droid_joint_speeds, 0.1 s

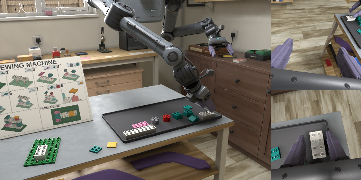R joints 74 6 -116 48 -28 30 -124, 589 50 57, -1 62 -79, 100 2 0, 44. L joints -43 9 55 135 -66 -6 -146, 295 395 202, 82 -27 -51, -34 -94 -5, 94. Torso joints 656. Base. Camera 1356 -631 471, -86 39 -32, 42 91 -3

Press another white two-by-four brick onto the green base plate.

[-0.08, -0.06, -0.04, -0.15, 0.05, 0.05, -0.04, 0.53, 0.00, 0.00, 0.00, 0.00, 0.00, 0.00, 0.00, 0.00, 0.000, 0.000, 0.000, 0.00]
